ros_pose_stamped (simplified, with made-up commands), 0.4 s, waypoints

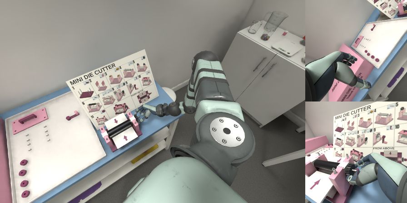R 401 -237 79, 17 84 -51, 98 -20 0, 17, tips 13 19 104, 13 59 105, 6 37 53, -9 36 47. L 391 408 247, 3 -2 -100, -94 35 -4, 73, tips 13 3 105, 17 -82 106, 4 -82 105, -11 -82 102. Base. Head -45 56. Camera 104 -50 741, 39 -39 -83, -71 -71 0
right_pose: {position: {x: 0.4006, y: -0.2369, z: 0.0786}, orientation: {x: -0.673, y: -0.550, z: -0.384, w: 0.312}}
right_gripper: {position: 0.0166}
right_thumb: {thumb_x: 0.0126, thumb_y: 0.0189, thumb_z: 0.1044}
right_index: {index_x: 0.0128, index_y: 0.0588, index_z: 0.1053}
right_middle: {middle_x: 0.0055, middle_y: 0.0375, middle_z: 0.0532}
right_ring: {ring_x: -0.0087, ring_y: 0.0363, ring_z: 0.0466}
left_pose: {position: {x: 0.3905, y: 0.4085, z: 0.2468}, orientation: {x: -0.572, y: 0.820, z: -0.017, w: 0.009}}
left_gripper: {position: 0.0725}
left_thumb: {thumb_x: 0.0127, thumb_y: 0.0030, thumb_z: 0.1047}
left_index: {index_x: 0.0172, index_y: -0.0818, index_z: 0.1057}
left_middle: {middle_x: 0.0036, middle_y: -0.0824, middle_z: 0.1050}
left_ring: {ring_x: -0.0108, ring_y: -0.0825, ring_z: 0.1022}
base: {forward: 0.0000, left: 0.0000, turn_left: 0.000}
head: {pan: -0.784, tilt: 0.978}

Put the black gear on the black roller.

right_pose: {position: {x: 0.4008, y: -0.2369, z: 0.0787}, orientation: {x: -0.673, y: -0.550, z: -0.384, w: 0.312}}
right_gripper: {position: 0.0205}
right_thumb: {thumb_x: 0.0123, thumb_y: 0.0162, thumb_z: 0.1045}
right_index: {index_x: 0.0128, index_y: 0.0610, index_z: 0.1055}
right_middle: {middle_x: 0.0055, middle_y: 0.0370, middle_z: 0.0538}
right_ring: {ring_x: -0.0086, ring_y: 0.0364, ring_z: 0.0466}
left_pose: {position: {x: 0.3907, y: 0.4085, z: 0.2467}, orientation: {x: -0.572, y: 0.820, z: -0.017, w: 0.010}}
left_gripper: {position: 0.0729}
left_thumb: {thumb_x: 0.0131, thumb_y: 0.0032, thumb_z: 0.1046}
left_index: {index_x: 0.0171, index_y: -0.0812, index_z: 0.1057}
left_middle: {middle_x: 0.0037, middle_y: -0.0822, middle_z: 0.1050}
left_ring: {ring_x: -0.0108, ring_y: -0.0827, ring_z: 0.1022}
